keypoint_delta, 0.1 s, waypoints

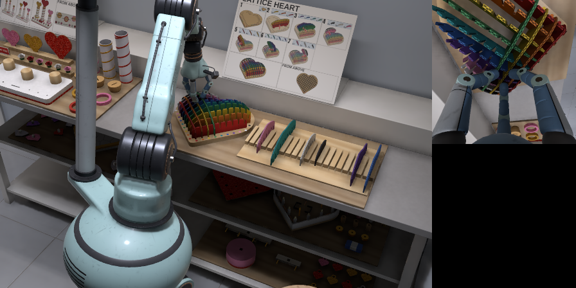R -61 1019 1580, 6 100 1, -94 6 -35, 21, tips 0 -19 147, 16 9 147, -17 10 147. Base. Camera 1906, 0 61 79, 100 0 0

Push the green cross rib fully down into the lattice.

R512486491487501496518499508t500507497i490494495m510494495 B499500500
